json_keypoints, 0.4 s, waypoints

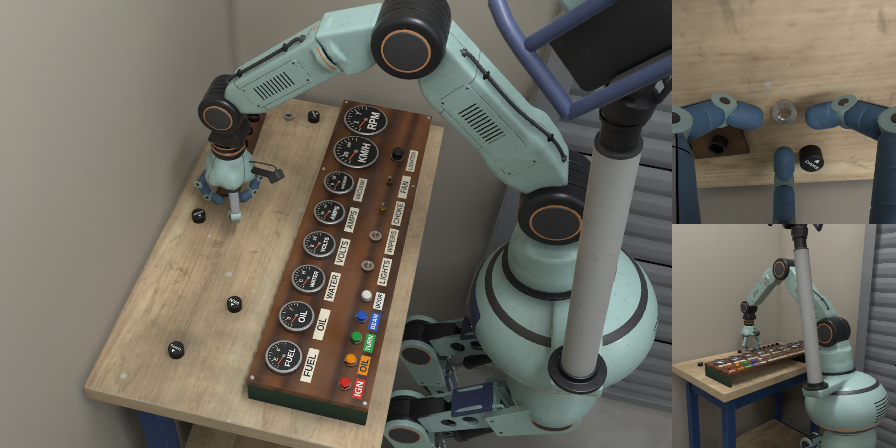R 520 -3 25, 0 0 -100, 57 82 0, 37, tips 0 -26 132, 23 13 133, -23 13 132. Camera 172 896 1084, 11 -65 -75, -97 -22 5
{"arm": {"points": [520.2, -2.7, 145.1, 504.2, -25.9, 25.1, 536.7, 20.7, 25.2], "thumb": [0.0, -26.2, 132.2], "index": [22.9, 13.5, 133.0], "middle": [-22.9, 13.3, 132.1]}}

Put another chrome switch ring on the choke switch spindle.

{"arm": {"points": [519.8, -1.9, 119.5, 508.1, -18.8, -0.5, 531.7, 15.1, -0.5], "thumb": [0.0, -19.3, 132.9], "index": [14.3, 8.4, 133.1], "middle": [-15.7, 9.2, 132.9]}}
